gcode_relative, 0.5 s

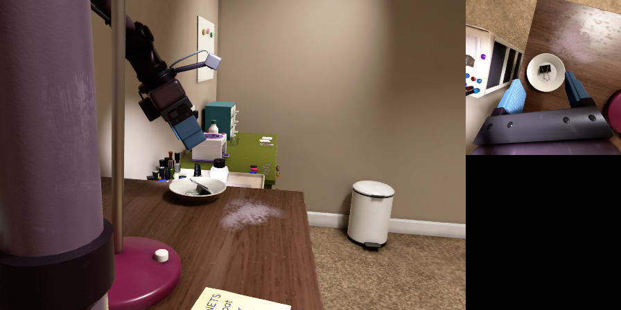R 529 -110 125, 21 -45 -87, -90 -43 0, 70. Camera -114 -268 260, 96 11 -25, 13 -99 3

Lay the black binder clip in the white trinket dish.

M2
